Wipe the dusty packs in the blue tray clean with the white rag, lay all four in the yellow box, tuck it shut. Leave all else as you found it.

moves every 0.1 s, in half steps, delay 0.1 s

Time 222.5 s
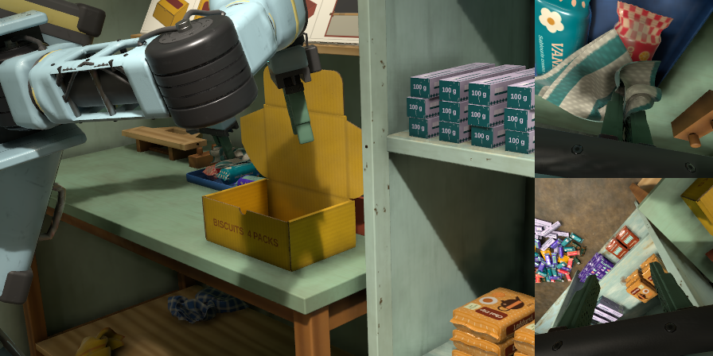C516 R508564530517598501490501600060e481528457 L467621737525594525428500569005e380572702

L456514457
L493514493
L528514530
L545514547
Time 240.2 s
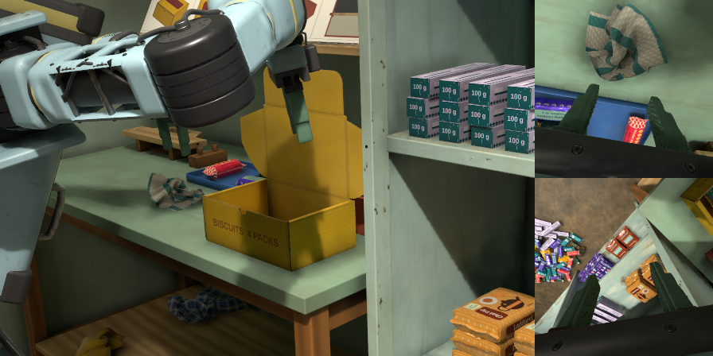C516 R508563530517598501490501600060e481528457 L443603691505598520432489572058e369549710

L556504597514494512500
L550508599509496507500
L546506598
L538506585
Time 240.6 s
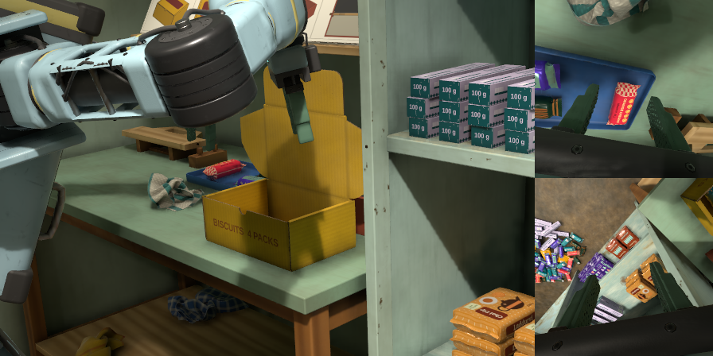C516 R508564530517598501490501600060e481528457 L455604712494595529430475567058e382550708

L530504567
L519502537
L508500511
hold
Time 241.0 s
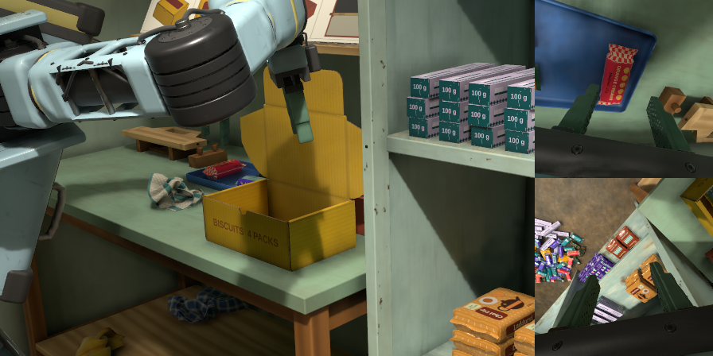C516 R508564530517598501490501600060e481528457 L461605726493595529430475567058e387551707

L500500498502500500500
hold
L504506503
L512534512
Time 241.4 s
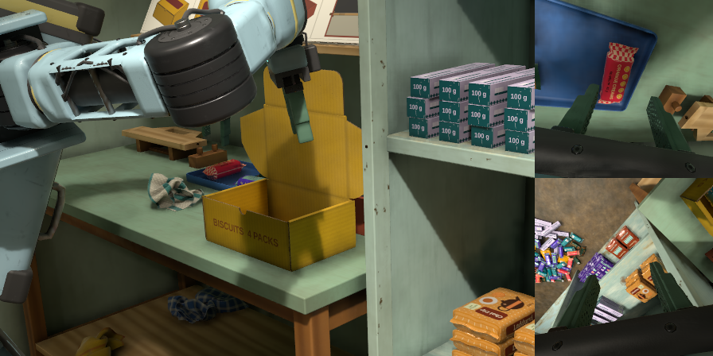C516 R508564530517598501490501600060e481528457 L461605726493595530430474567058e387551707

L519564521500502500497
L517574525e520522491
L509568524500502498495e513518492
L501558520e509518493
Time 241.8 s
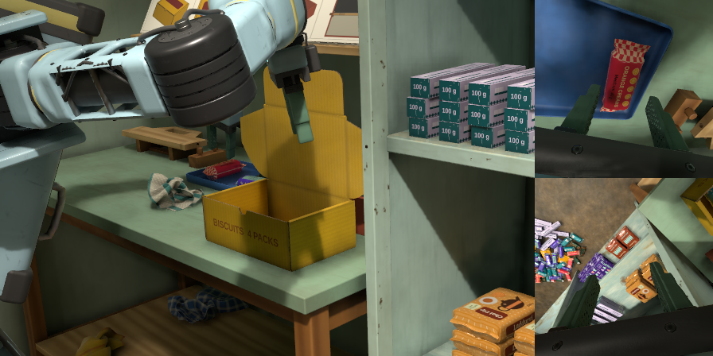C516 R508564530517598501490501600060e481528457 L464616730493595530431474567055e391555706

L498548516502500498495
L499530508
L500510502500500500495
hold
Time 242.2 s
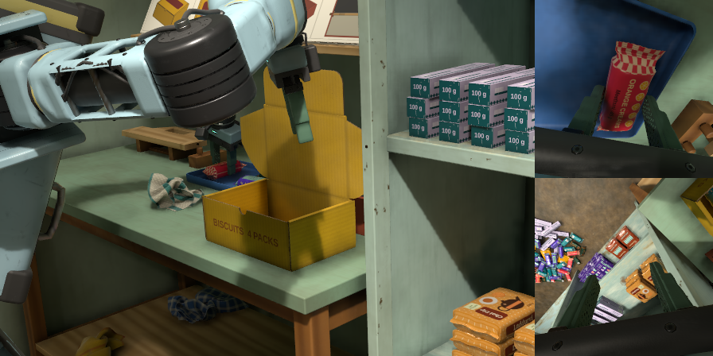C516 R508564530517598501490501600060e481528457 L464626734494595531431474567046e393558704

hold
L498466498
L496434489498502500495
L482428461497504495505
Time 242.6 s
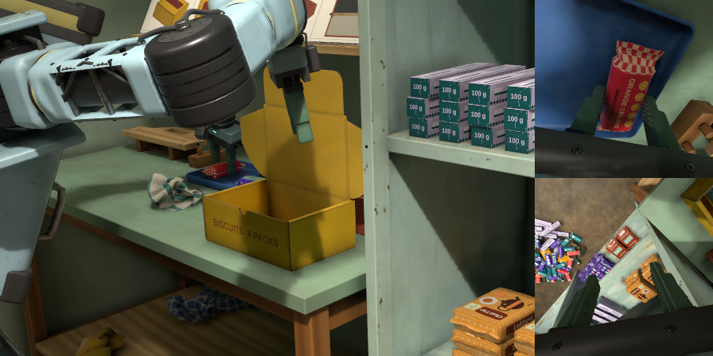C516 R508564530517599501490501600060e481528457 L464624733494595530431474568043e392557705

L464448430493506493500
L455462412491506493505
L455470408489506492500
L451476408489506494500
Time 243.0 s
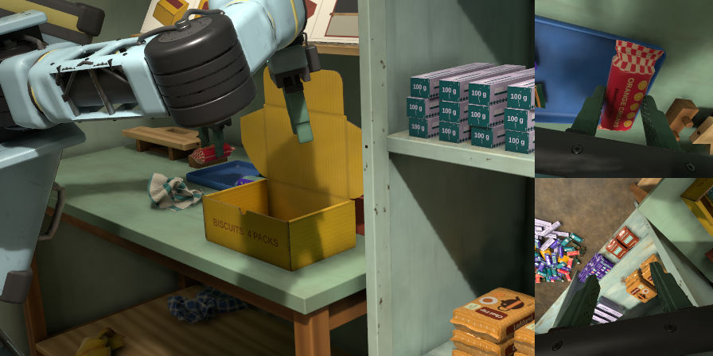C516 R508564530517598501490501600060e481528457 L458611721500596527433480571042e381552708

L449476409491506495500e448478506
L445476411494504497500
L442474412496502499500
L447476411496500499500
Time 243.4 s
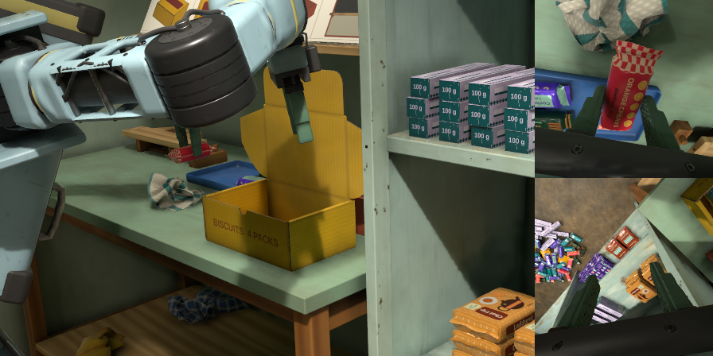C516 R508564530517599501490501600060e481528457 L446606701505597522435487575042e369549710

L457478407
L488484403
L520490404
L546494408e603530489
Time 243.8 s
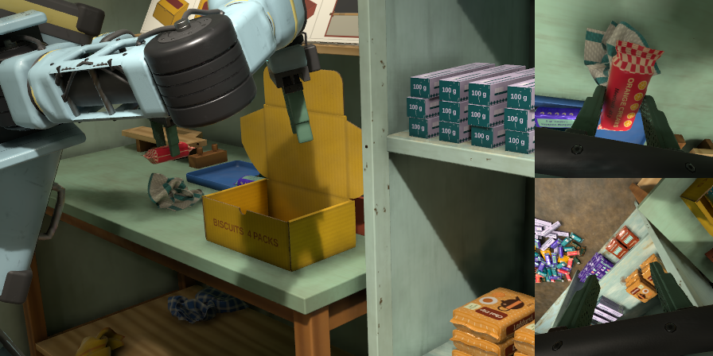C516 R508563530517598501490501600060e481528457 L438601682506598521435488575042e369549710

L560498412e616526479
L565498415e618524469
L565498415498500500500e613510464
L565498415e609494460
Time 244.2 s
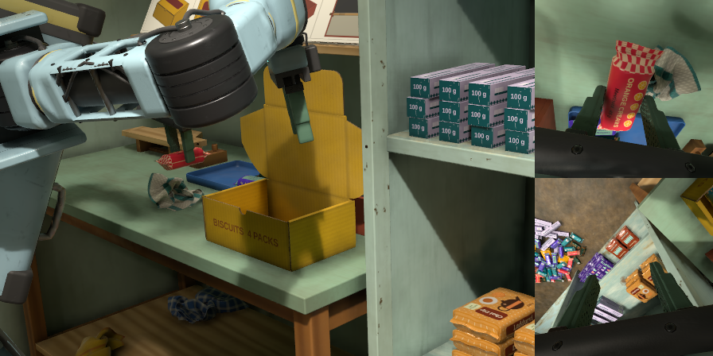C516 R508564530517598501490501600060e481528457 L450600662505598521435487575042e392555705

L565498417e606478453
L565498417e599478446
L567498419e594474441
L567502419e586480436
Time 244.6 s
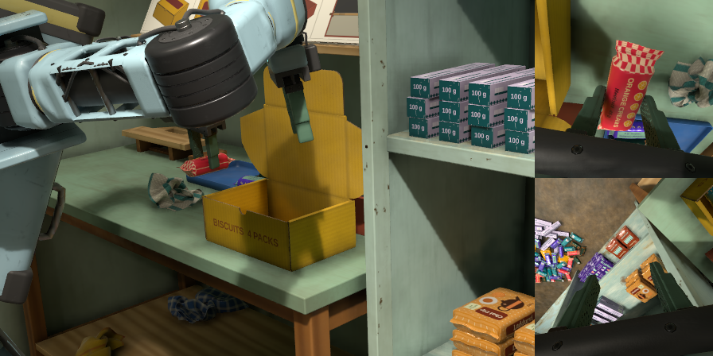C516 R508563530517598501490501600060e481528457 L464600644505598521435488575042e416551695

L570500422e579492429
L572500422e572498424
L572502424
L572500424
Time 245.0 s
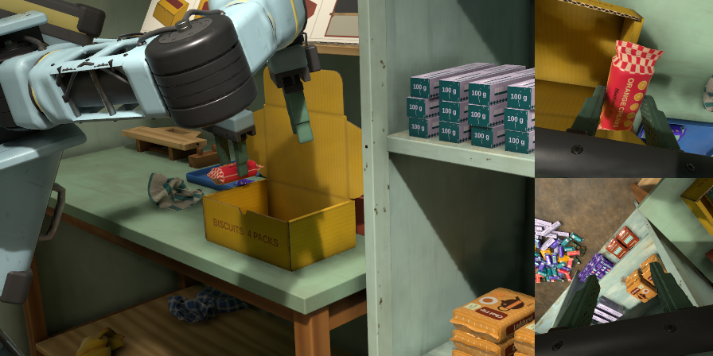C516 R508564530517598501490501600060e481529457 L479600627505598520435488575042e433549680

L570500426
L560500438
L548500453
L526500474
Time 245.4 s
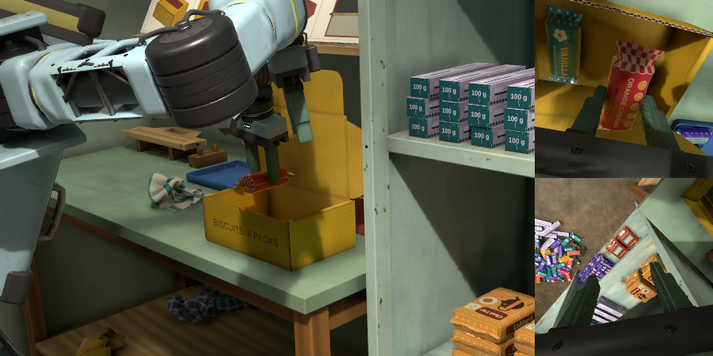C516 R508564530517598501490501600060e481528457 L494600611505598520435488575042e445549662

hold
hold
L500500502
L500506500
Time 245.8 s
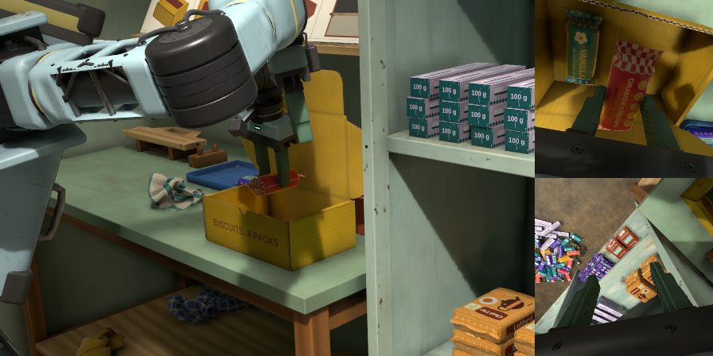C516 R508564530517598501490501600060e481529457 L497600607506598520435488575042e446549657

L500532500e501508496
L500560500
L500578500
L500582500
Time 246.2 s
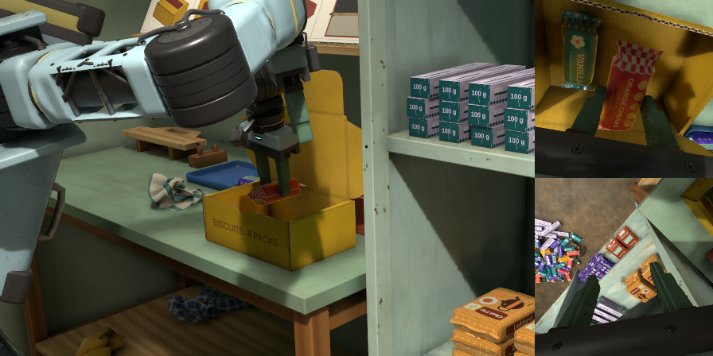C516 R508564530517598501490501600060e481528457 L497607607505598520435488575042e446551657

L500568500
L500552500
L498540500
L500532500500500500510
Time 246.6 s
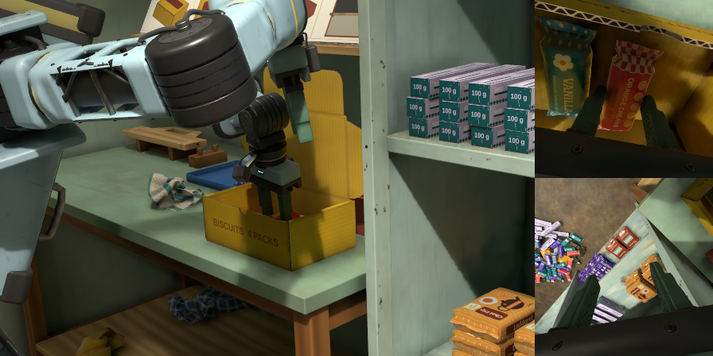C516 R508564530517598501490501600060e481528457 L497622608505598520435488575042e445560655

L500518500500500500509
hold
L500500500
hold
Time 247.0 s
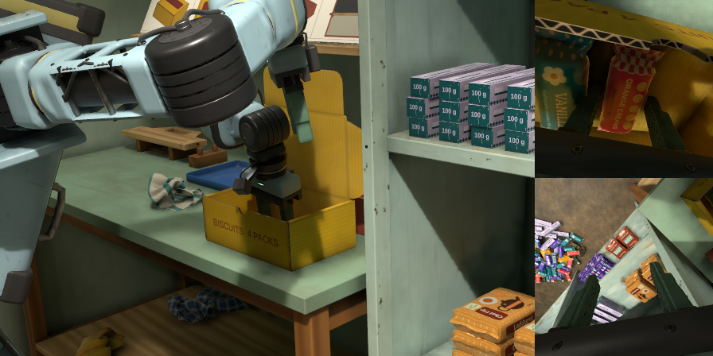C516 R508564530517598501490501600060e481528457 L497627607506598520435488575051e444562654

hold
L500468500e505476505
L500432500
L500406500
L495404505500502502500
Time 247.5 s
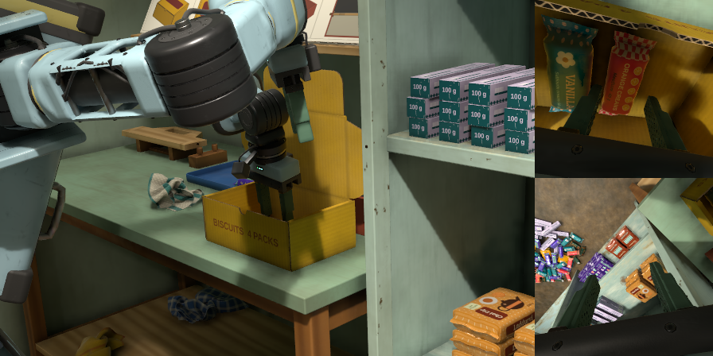C516 R508564530517598501490501600060e481528457 L497617607506598520435488575051e445558656

L474422524500514500500
L449452545498526500500
L432478561498534502500e454484590
L427490566498536502500e444488593
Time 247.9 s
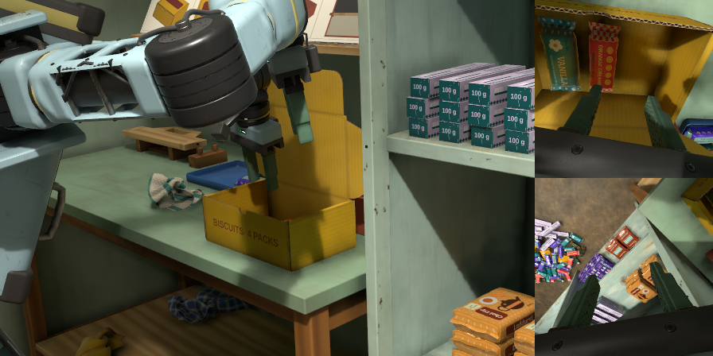C516 R508564530517598501490501600060e481528457 L490602614509598518446489583051e442551665

L425498566496538501500e434496591
L425500566496538501500e424498588
L425502570498538502500e417494583
L429502570498536502503
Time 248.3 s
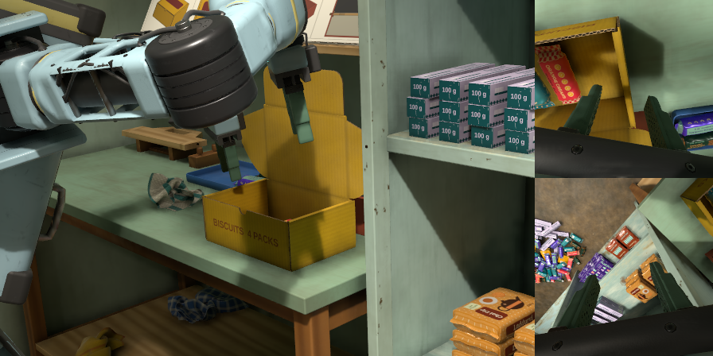C516 R508564530517598501490501600060e481529457 L474601629513598513471491595051e428549685

L432502573496536501500
L438502578496538501506
L450502579498538500500
L466502580498536500500
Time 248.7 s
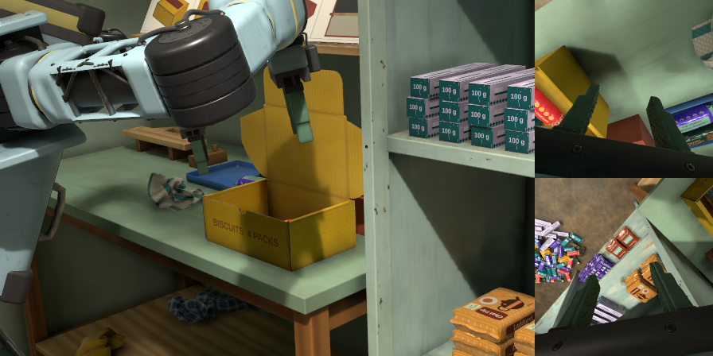C516 R508564530517598501490501600060e481528457 L460602645515599506499494600057e407547701

L490502579498536500500
L516504579498538500500
L539506579498538500500e473488508
L555506579498538500503e496490501
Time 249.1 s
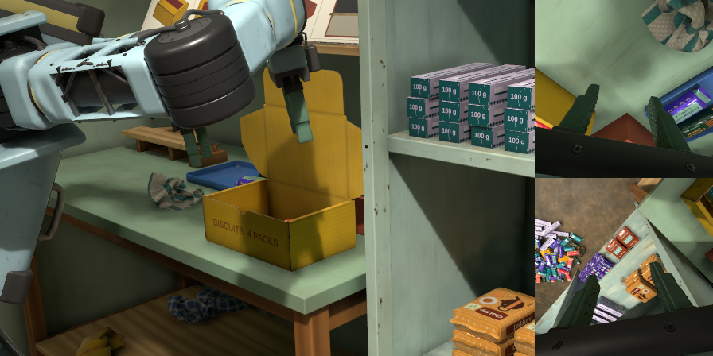C516 R508564530517598501490501600060e481528457 L460603662516599500527496596057e389546708

L561506580498538500500
L559508580498538500500
L552510585498536500500
L544510585498536500500
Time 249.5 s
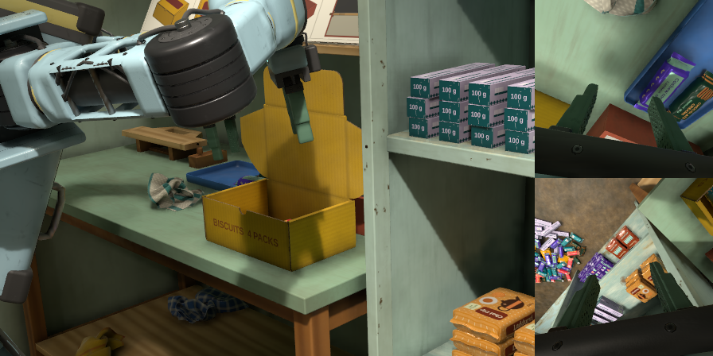C516 R508564530517598501490501600060e481528457 L472604680514599492553499585060e390545707

L533510574498532500500
L526508558500524498500
L513504532500514498500
L504502511
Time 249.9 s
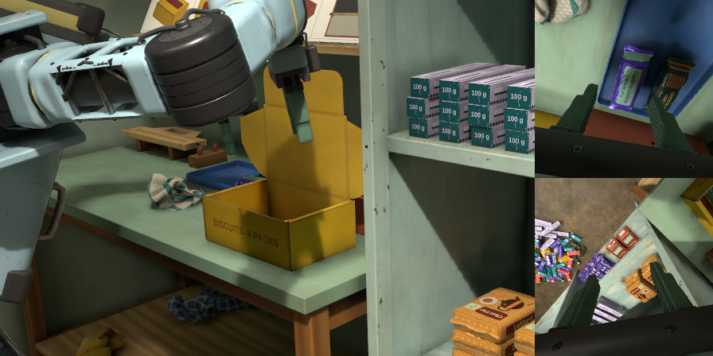C516 R508564530517598501490501600060e481528457 L479606694513598488569500572060e395546706

hold
hold
L516534490502498500496
L531566482502498500495e537522485
